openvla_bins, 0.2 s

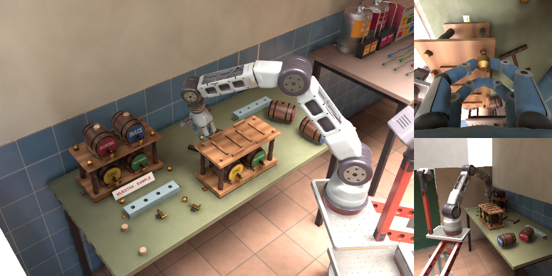R -5 -14 1749, 19 65 73, -63 -49 60, 16, tips 18 -15 146, 18 17 146, -18 6 142, -18 -5 143. Base. Camera 1329, 0 -78 -63

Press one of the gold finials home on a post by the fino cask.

129 129 130 128 128 128 2 128 128 128 128 128 128 128 128 128 128 128 128 128 128 128
